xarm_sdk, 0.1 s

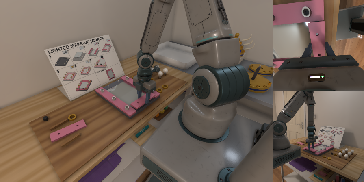R 365 -63 57, 0 0 -100, -100 8 0, 44. Base. Camera 19 410 534, 52 -62 -59, -77 -64 0
arm.set_servo_cartesian([365.0, -62.6, 57.0, -179.8, 0.1, -94.4])
arm.set_gripper_position(339)
base.move(0.0, 0.0, 0.0)

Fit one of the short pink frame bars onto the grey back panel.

arm.set_servo_cartesian([365.2, -62.4, 45.5, -179.8, 0.0, -94.5])
arm.set_gripper_position(261)
